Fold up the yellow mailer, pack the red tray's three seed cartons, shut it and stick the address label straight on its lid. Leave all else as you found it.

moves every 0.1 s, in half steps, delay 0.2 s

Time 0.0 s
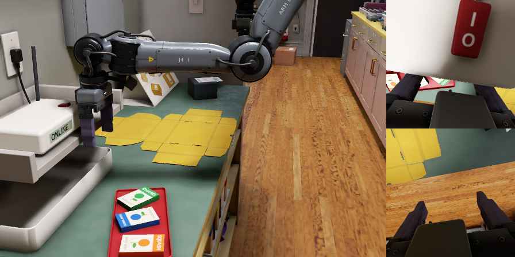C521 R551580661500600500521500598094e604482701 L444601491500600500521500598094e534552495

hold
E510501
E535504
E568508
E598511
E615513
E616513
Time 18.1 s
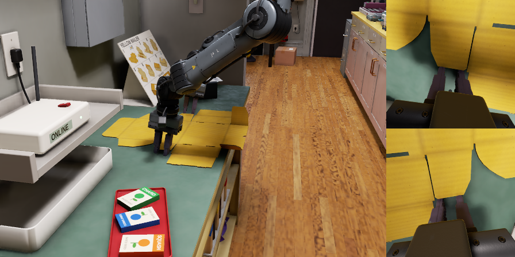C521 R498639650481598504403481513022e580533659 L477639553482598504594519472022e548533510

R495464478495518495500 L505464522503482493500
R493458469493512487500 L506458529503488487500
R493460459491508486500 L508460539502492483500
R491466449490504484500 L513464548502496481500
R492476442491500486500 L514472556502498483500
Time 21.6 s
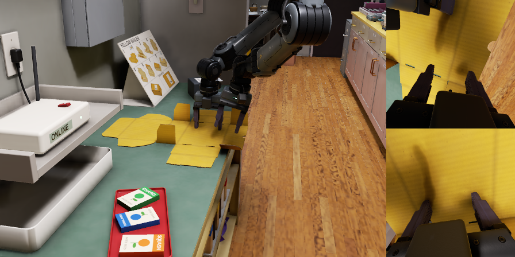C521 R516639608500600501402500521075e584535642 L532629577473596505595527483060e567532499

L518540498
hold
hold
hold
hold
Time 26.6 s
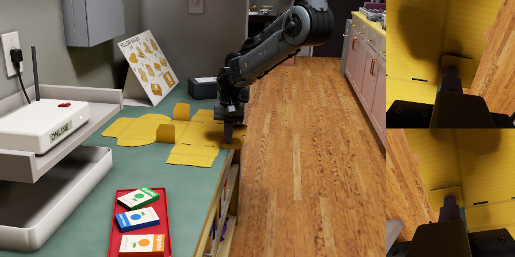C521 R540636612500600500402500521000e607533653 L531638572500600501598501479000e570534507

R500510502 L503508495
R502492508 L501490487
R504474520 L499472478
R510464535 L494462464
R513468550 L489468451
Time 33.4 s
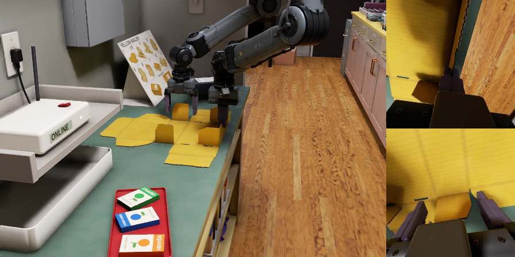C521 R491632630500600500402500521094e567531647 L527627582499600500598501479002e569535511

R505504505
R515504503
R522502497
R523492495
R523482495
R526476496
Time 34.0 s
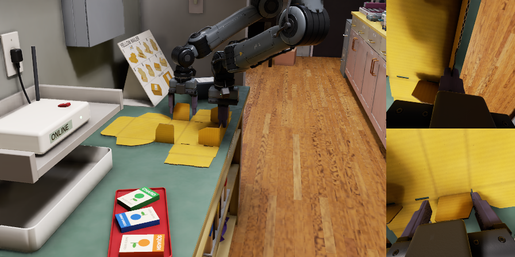C521 R493632630499600500402499521077e569532647 L527627582500600500598500478002e569535511

R531476493
R536480494
R540482493e542506495
R543484493e544506495
R551492489e542504497
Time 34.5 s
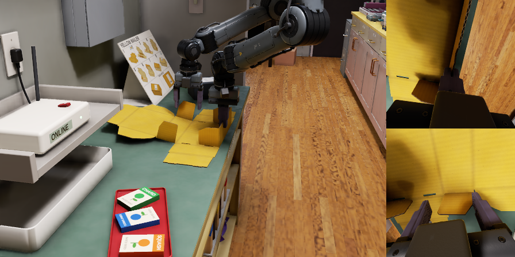C521 R498626629498600500402498521077e579534649 L527627582501600500597500476003e569535511

R555498490e541504499
R557504488e539502500
R555512490e534502499 L498512498
R555518490
R556526492
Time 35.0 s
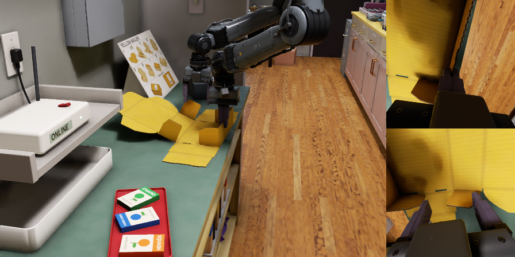C521 R507620626497600501402497521077e590535650 L528627582501600500597499476003e570535511

R552532493
R544538497
R537540500
R531544501
R527546502
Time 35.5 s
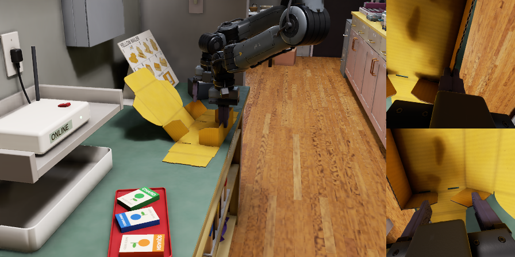C521 R515620624494600501402494521076e598534653 L528627582501600500597499476004e569535511

R522542506
hold
hold
hold
hold
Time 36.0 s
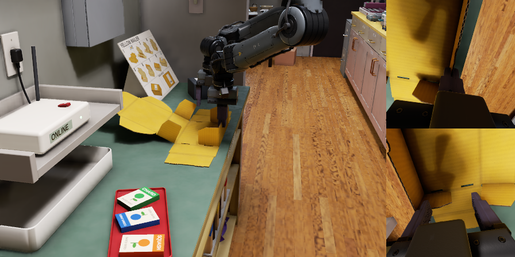C521 R518623624499600501402499521076e598535651 L526627583500600501598500479002e569535512

hold
R509500504500498502494
R507486513501500504460
R503486540501500504460
R498494568500500502460
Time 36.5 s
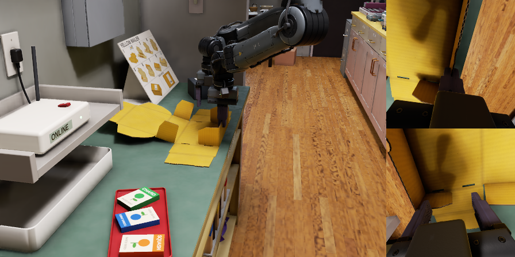C521 R519623624502600500402502521076e598535649 L527627583500600501598501479002e569535511

R484506569500500502460
R461512556500500502469
R436514536
R424518518
R420518509
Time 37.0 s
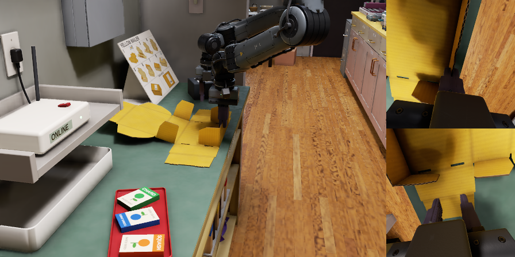C521 R515623639500600500402500521036e597535652 L527627582499600501598501479002e569535511

R426518506
R450510484
R477502462
R492498455
R491498457
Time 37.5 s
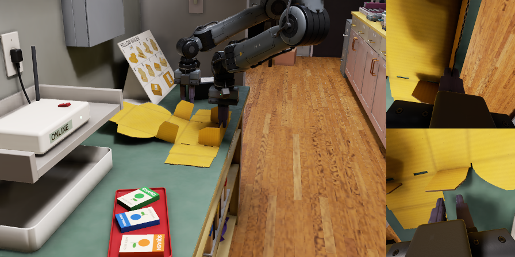C521 R496627641500600500402500522022e576533651 L527627582500600501598500479002e569535511

R489510457
R488524455
R485536458
R484546463
R488544474
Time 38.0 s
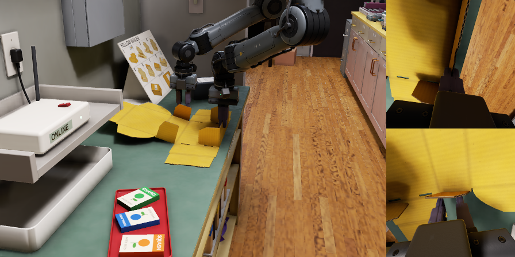C521 R493629629500600500402500521022e571533647 L527627582499600501598501479002e569535511

R495536487
R501524496
R502512498
R503512497
R504508499
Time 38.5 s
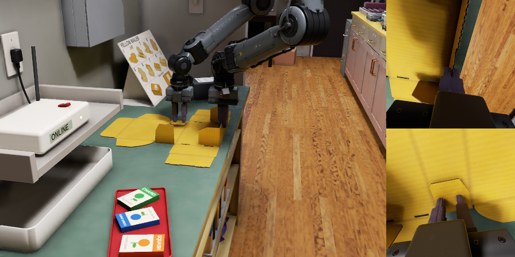C521 R489638623500600500402500521023e559529642 L527627582500600500598501480002e569535511

R508490507
R514470515500500500540
R517458533502500500540
R521460549502500500540e555514525
R519472557500500500540e545510521
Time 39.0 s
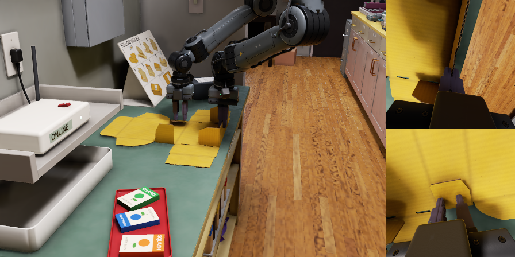C521 R490635625500600500402500521022e564531644 L527627582499600501598501480002e569535511

R516484556500500500540
R508492539500500500540
R504494518500500500535
hold
hold
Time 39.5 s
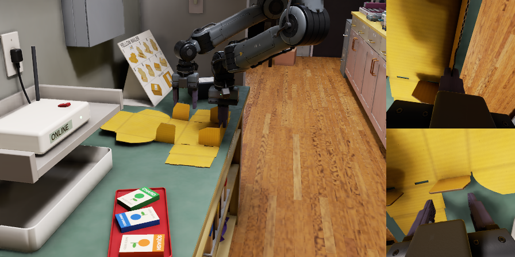C521 R495628638500600500402500521062e574533650 L527627582499600501598501480002e569535511

hold
hold
hold
hold
R492506473
R485510450500498500482
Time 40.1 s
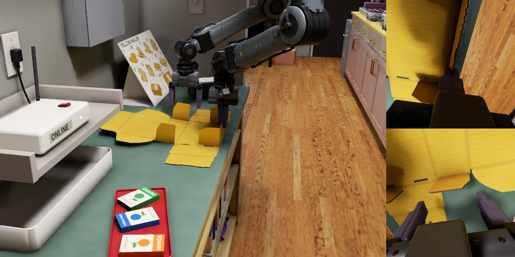C521 R495628638500600500402500521094e574533650 L527627582499600501598501480002e569535511

R484512456
R496512480
R507510492
R515506495
R518496498
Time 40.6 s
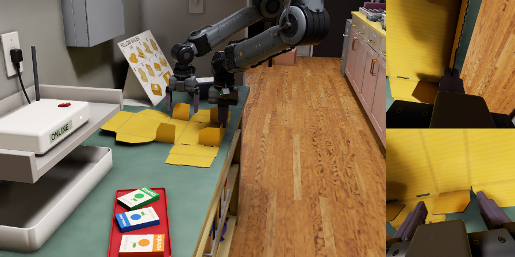C521 R492630630500600500402500520092e569532647 L527627582499600501598501480002e569535511

R522488499500500498500
R526484498
R530480496
R534480495
R534482495
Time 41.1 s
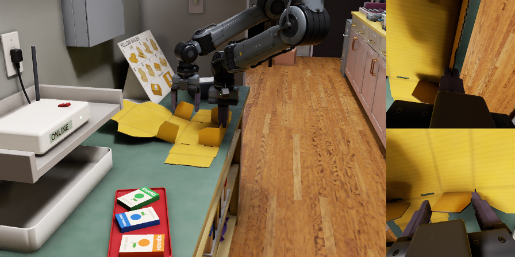C521 R496628630499600500402499521076e575533648 L527627582500600501598500479002e569535511

R524490497
hold
hold
R524496497
R541490493
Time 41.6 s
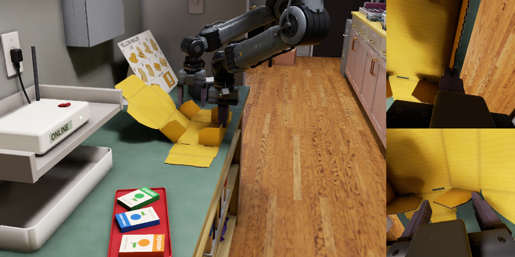C521 R501624628499600500402499521076e582535648 L527627582500600501598500479002e569535511

R549494491
R545500490
R545504492
R543508491
R541512491
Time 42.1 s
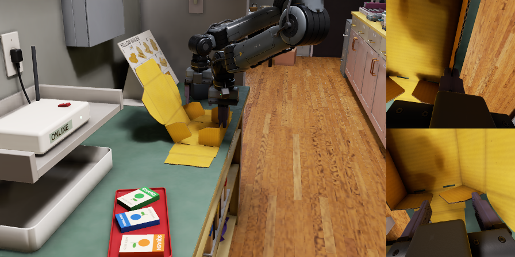C521 R509622627499600500402499521077e590535649 L527627582500600501598500478002e569535511

R536514494
R530514496
R520514498500502498500
R521518493499510496500
R522520489499518496500
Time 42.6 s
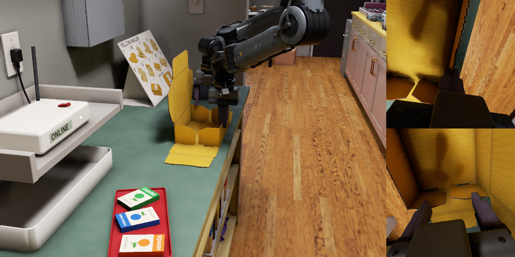C521 R516623625499600500402499521076e597535651 L527628582500600501598500478002e569535511

R523522491499514496500
hold
hold
hold
L506500499500500500500
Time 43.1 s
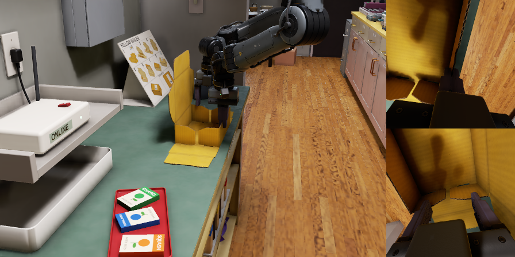C521 R517623624499600500404499529075e598535650 L527628582500600500597500478002e569535511

hold
hold
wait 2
L504500499500500500500
hold
hold
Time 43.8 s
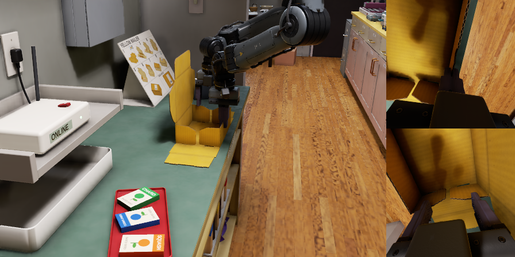C521 R518623624499600500405499530075e598535650 L528628582500600501597500477002e570535511

hold
L504500499500500500520
hold
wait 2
L503502497
hold
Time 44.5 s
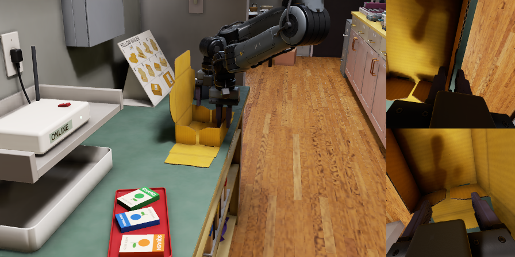C521 R518623624499600500405499530075e598535650 L528627582500600501597500477022e569534510

L501494496500496498500
R512520499 L492464483498490500500
R508520500 L481440467498484500540
L464456438500464500500
L449486417500444500500
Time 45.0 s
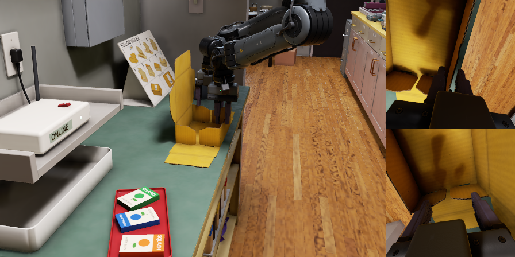C521 R518623624499600500405499530075e598535650 L526622580500600500598500482022e571534509

R508520500 L443502406500436500500
L443508406500436500500
L447518405498434500500
L451530406498434500500
L451536408500434500500
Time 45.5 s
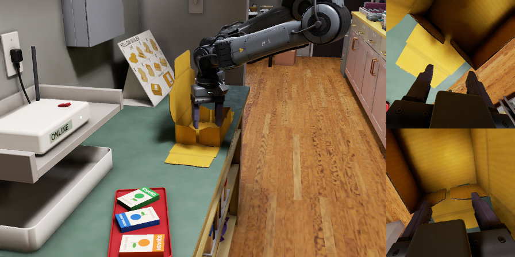C521 R518623624499600500405499530075e598535650 L511619557500600501594500535062e581533508

L451538408500434500500
L452538410498434500500
L454540412498436500500
L461550423498448500500
L471558441500466500500
